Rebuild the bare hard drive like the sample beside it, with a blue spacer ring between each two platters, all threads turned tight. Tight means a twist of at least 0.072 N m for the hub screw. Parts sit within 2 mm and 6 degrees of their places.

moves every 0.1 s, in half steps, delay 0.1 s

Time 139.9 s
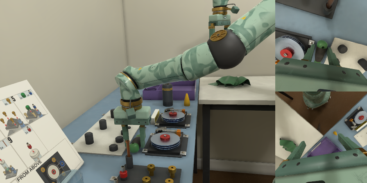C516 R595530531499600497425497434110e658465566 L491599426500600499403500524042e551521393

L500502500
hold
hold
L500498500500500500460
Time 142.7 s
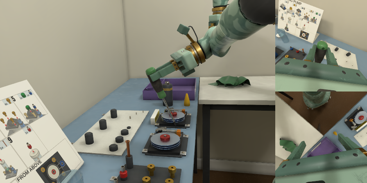C516 R595530531499600497425497434110e658466566 L508541426408538505505500600033e557495356

L527514512509548539500
L525518509510540533500
L515512505506524519500
hold
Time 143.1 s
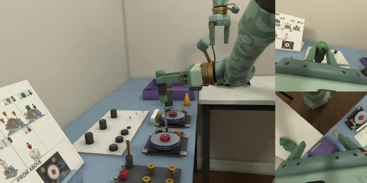C516 R595530531499600497425497434110e658466566 L515545428409508541542501591033e560493351

hold
hold
hold
hold
L500498500
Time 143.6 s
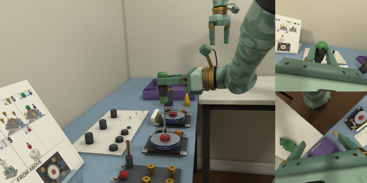C516 R595530531499600497425497434110e658465566 L515545428410507543543501590033e560493351

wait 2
L500502500
L500508500
L500512498
L501512498
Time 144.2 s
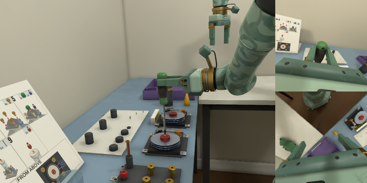C516 R595530531499600497425497434110e658465566 L515546429410507543543501590033e560494351

L502510500
L500510500
L500510500
L500508500
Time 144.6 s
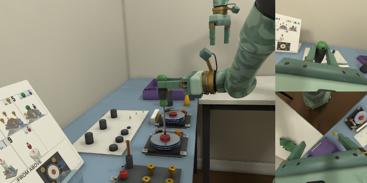C516 R595530531499600497425497434110e658465566 L515547429410506543543501590033e560495352

L500508498
hold
hold
hold
L500506498500494498500
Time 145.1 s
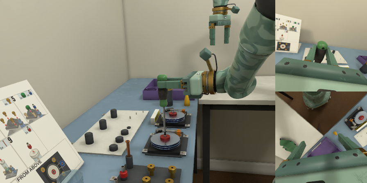C516 R595530531499600497425497434110e658466566 L515547429410506543543501590033e560495352

L500506498500490498500
L500506498500492498500
L502504500500500498500
L502504500500514498500
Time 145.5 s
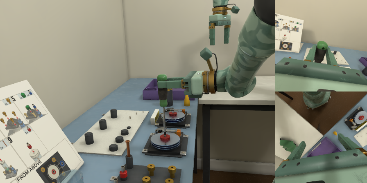C516 R595530531499600497425497434110e658466566 L515547428408506539539501592033e560497353

L500504500500528498500
L500504500500534498500
L502504501498534499500
L502504501498536499500
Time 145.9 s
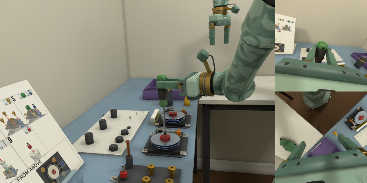C516 R595530531499600497425497434110e658465566 L515547429419506558558500581033e561490350

L502504501498538500500
L502504501498538500500
L502504500496538501500
L502504500496538501500
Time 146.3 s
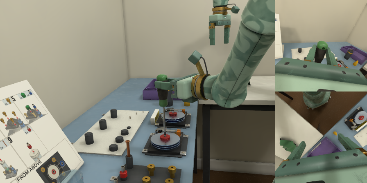C516 R595530531499600497425497434110e658465566 L515548429435506576576499565033e562485348

L502504500498534500500
L502504500498522500500
hold
hold
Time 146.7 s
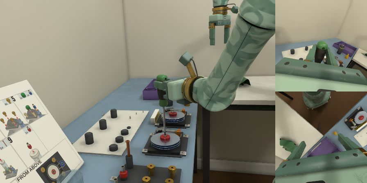C516 R595530531499600497425497434110e658465566 L515548429450506586586499550033e562483348

L502494500
L498486499496500501500
L487476499489482496500
L478474495481464488500
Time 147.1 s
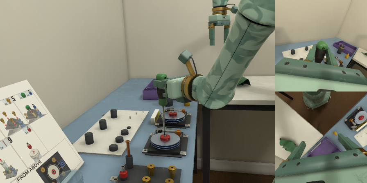C516 R594530531499600497425497434110e658466566 L514546429448508585586501552033e562482348

L476480495479454480500
L474486494479450478500
L473492492478448476500
L475498489482448473500
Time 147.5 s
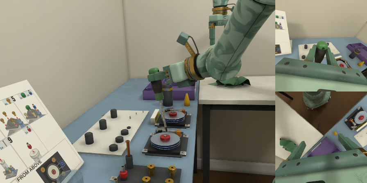C516 R595530531499600497425497434110e658465566 L509542428425528560563501578033e563475346

L477502489483446471500
L477506489486442466500
L476510487489438463500
L479512488493438461500
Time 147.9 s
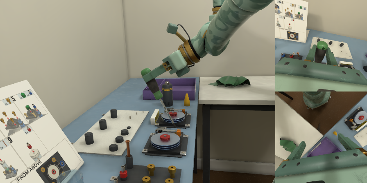C516 R595530531499600497425497434110e658465566 L503542426417552522526500596033e560480349

L481516490497438460500
L483524490501438461500
L484532493506438462500
L487540495510438465500
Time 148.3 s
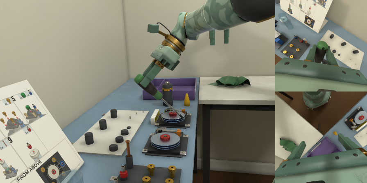C516 R595530531499600497425497434110e658465566 L499548424438577484475500597033e552497363

L487548497514436464500
L487556499517438467500
L488564503522440470500
L488572503527440473500
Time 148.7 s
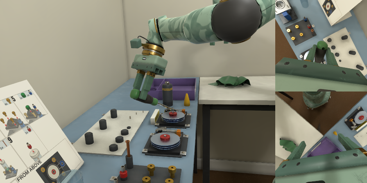C516 R595530531499600497425497434110e658465566 L496558423466590473438501579033e549504373

L487580505529440475500
L485590508532442480500
L485600508531446485500
L485604506528456489500
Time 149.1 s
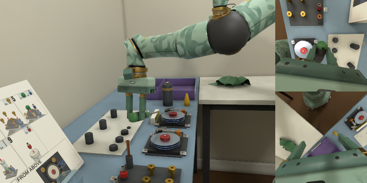C516 R595530531499600497425497434110e658465566 L493577425493599485410501544033e548511382

L486600503521466495500
L494586499510482500500
L498566499
L500532498501500504500
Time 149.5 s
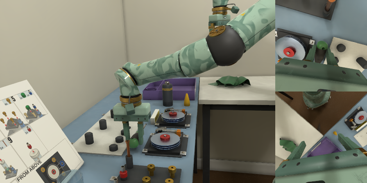C516 R595530531499600497425497434110e658465566 L491598425500600497403501524033e550519392

hold
hold
hold
L500500498500502500514
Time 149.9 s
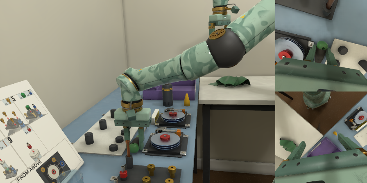C516 R595530531499600497425497434110e658465566 L491600425499600497403500524033e551520393

hold
L500498500
hold
L500496500
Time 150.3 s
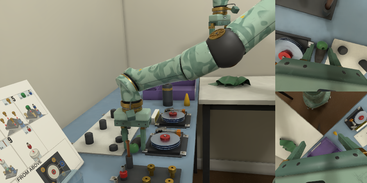C516 R595530531499600497425497434110e658465566 L491600425499600497403500525047e551520393

L500490500
L500476500
L502454500
L504434501
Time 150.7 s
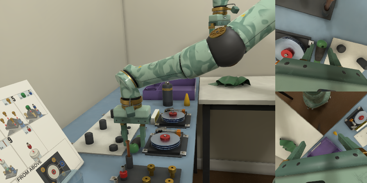C516 R595530531499600497425497434110e658466566 L491595425499600497403499525047e550518390

L510420498
L514420497e492462455
L514430497e492464465
L508450498
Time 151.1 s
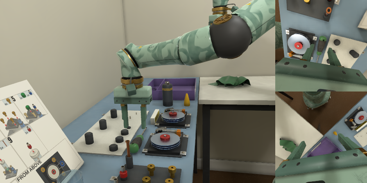C516 R595530531499600497425497434110e658466566 L493578425498600497403499525047e549511381

L504474499
hold
hold
hold
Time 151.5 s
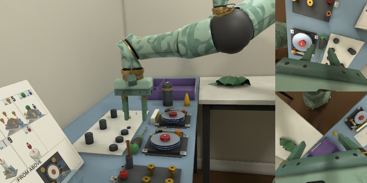C516 R595530531499600497425497434110e658465566 L493575425499600497403500525047e548510380

hold
hold
hold
L500498500
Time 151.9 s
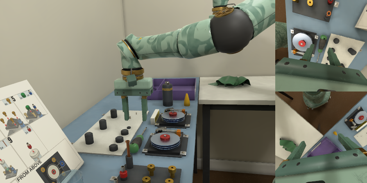C516 R595530531499600497425497434110e658465566 L493575425499600497403500525047e548510380

hold
hold
hold
hold
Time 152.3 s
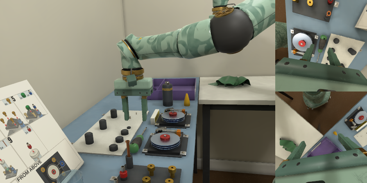C516 R595530531499600497425497434110e658465566 L493575425499600497403500525047e548510380

done
